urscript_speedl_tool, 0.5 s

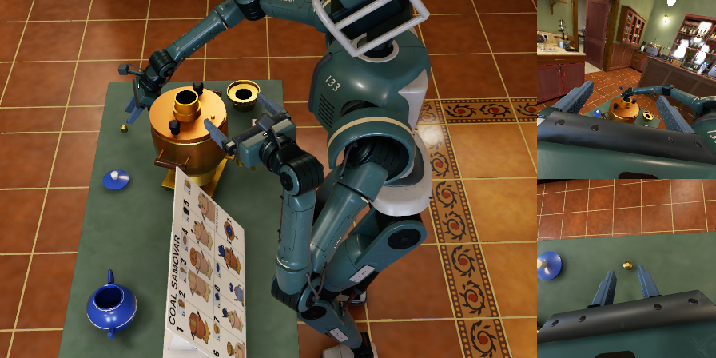R -406 1397 1432, -55 83 -12, -23 -1 97, 38. L -61 905 932, -57 7 82, 82 -3 58, 110. Base. Camera 1462, 0 76 65, 100 0 0

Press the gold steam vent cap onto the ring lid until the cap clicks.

speedl(in_tool([-0.001, 0.001, 0.007, 0.00, 0.00, 0.00]), a=5) # right
rq_move(168) # right
speedl(in_tool([0.000, 0.000, 0.000, 0.00, 0.00, 0.00]), a=5) # left
rq_move(0) # left
set_base([0.000, 0.000, 0.000])
